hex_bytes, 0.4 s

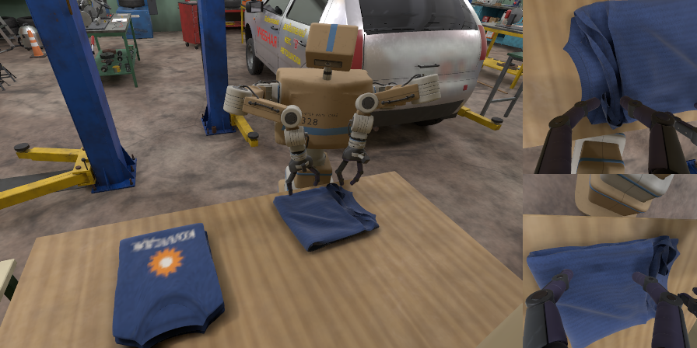R 189 714 899, 26 96 2, 93 -26 25, 89, tips 0 -64 147, 0 42 147. L 352 688 900, -8 98 -21, -96 -14 -26, 29, tips 0 23 146, 0 -22 146. Base. Camera 1574, 1 59 81, 100 -2 0

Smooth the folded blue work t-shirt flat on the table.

7F47EB8538008008005A18008008008007B98006BE7FA81686C785800C3F800800800800800800800800800
